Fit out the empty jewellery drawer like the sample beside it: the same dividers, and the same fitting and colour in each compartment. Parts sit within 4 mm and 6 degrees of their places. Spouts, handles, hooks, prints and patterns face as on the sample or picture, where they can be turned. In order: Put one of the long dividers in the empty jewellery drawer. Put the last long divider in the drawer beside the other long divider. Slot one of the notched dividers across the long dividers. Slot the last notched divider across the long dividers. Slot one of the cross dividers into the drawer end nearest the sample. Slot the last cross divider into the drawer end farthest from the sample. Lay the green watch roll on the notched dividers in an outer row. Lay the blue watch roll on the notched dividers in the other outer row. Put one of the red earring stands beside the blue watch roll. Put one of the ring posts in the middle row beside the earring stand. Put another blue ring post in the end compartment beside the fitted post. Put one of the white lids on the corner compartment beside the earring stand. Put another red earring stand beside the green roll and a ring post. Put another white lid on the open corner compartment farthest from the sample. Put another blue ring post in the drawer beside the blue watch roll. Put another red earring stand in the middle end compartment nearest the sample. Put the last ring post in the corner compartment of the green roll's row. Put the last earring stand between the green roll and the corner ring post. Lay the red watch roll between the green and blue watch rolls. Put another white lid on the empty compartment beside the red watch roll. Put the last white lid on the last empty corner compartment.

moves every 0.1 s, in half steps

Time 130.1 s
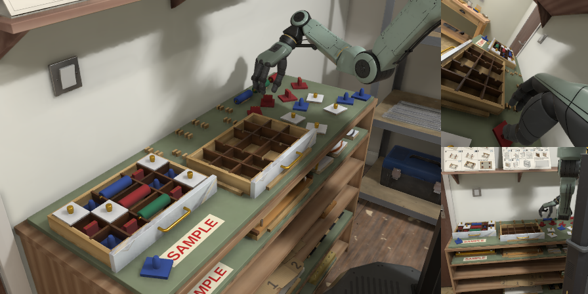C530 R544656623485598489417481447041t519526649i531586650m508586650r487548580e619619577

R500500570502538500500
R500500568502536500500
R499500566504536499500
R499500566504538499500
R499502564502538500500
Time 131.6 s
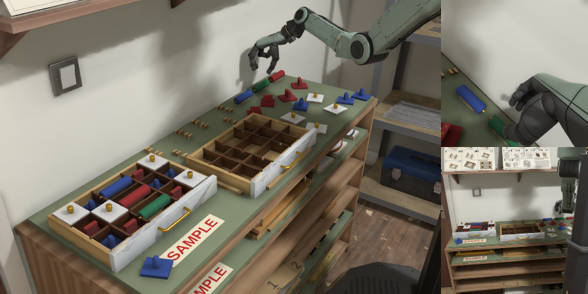C530 R544659680487599505411486543041t519526649i531586650m508586650r487548580e618608592

R498558535504526499500
R497550515504518499500
R499530502502510500500
R500510498502504500500
hold
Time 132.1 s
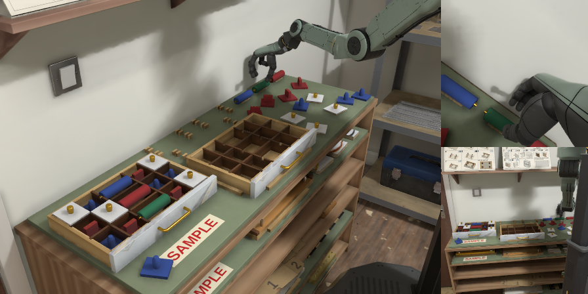C530 R544671687488599508420486558041t519526649i531586650m508586650r487548580e616607593

R500502498
hold
hold
R500506498
R501514498500502500500
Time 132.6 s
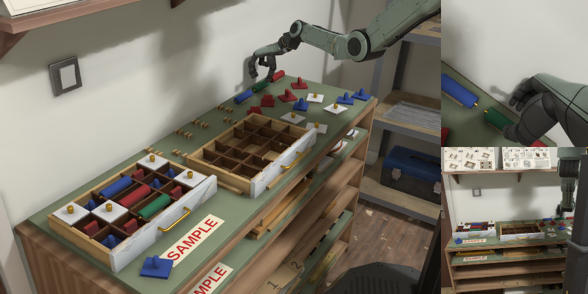C530 R544672687488599508420486558041t519526649i531586650m508586650r487548580e616607593

R501522498
R502528500t500503500i500498500m500498500
R500528500t500507500i500495500m500495500
R500524500m500495500
R500514500t500505500i500495500m500495500
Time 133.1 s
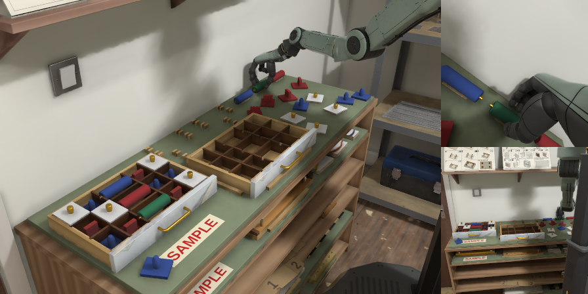C530 R544679687489599508420486559032t519532649i531582650m508582650r487548580e615606594

Rt500505500i500495500m500495500
Rt500499500i500495500m500495500
Rt500499500i500495500m500498500
Rt500504499i499499500
Rt501510498i499499499m500498499r500500498
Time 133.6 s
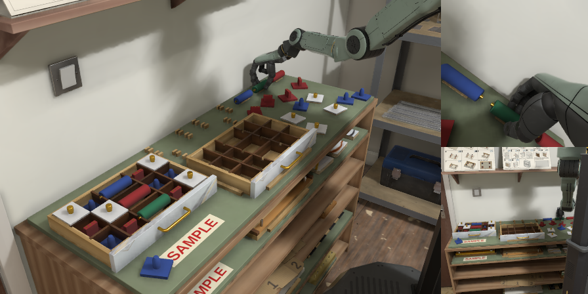C530 R544679687488599509420486559027t519532649i531577650m508578650r487548580e615606594

Rt501514497i499498499m500496498r500500496
Rt501512497i500496498
R500498500i500494499m499495498r500500496
R500480498r500500497
R499460496r500500497
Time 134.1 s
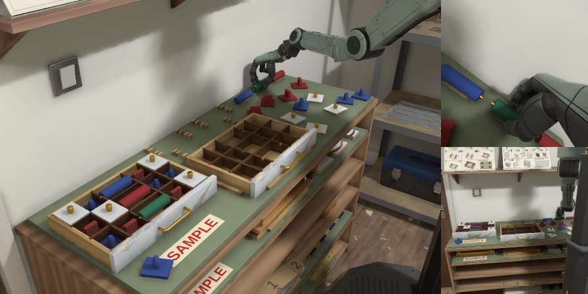C530 R544677687489599508420486559025t520535649i531578650m508578650r487549574e616607593

R500446484r500501497
R499438471500500498500
R499444453r500501497
R497456435498500499500
R496472417r500501497
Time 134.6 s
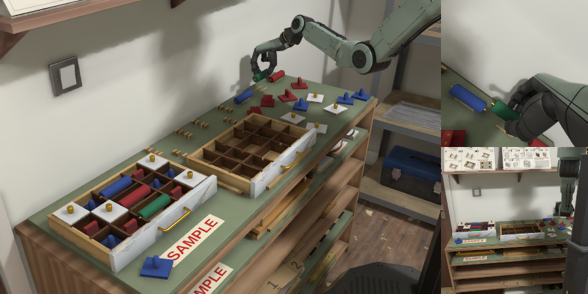C530 R544663676489599508420486559024t520535648i531578650m508578650r487550570e619615583

R496484404498500499500
R496494398497500497500
R496500396r500501499
R494502397497498497500
R495502394495498497500
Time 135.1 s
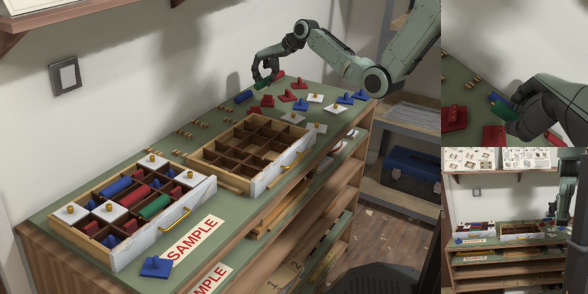C530 R543661649491599507420489559024t520535648i531578650m508578650r487551567e624626563

R496502396495500497500
R496502396497500497500
R495502394497498497500
R495502394
R496502396495500497500
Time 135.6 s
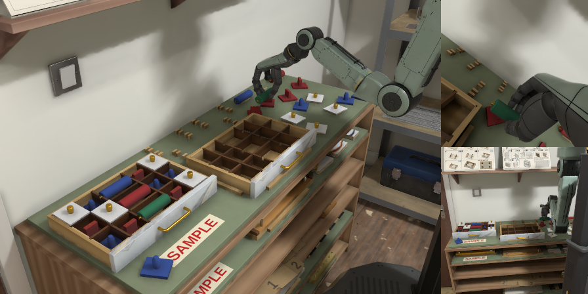C530 R542661620494600506420492559024t520535648i531578650m508578650r487551567e632632546

R496500398
R496502396497500497500
R496502396497498497500
R496500396495498497500
R496500398
